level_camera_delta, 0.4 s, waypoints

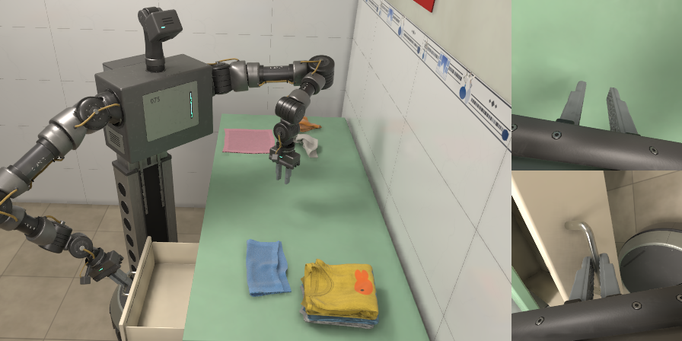R -401 1127 1069, 62 78 0, -78 62 0, 10. L 132 916 1416, 0 100 0, -76 0 65, 30. Base. Camera 1838, 2 53 85, 100 -3 0

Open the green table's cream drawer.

R471499499500501501495 L499500500500500500500 B500500500
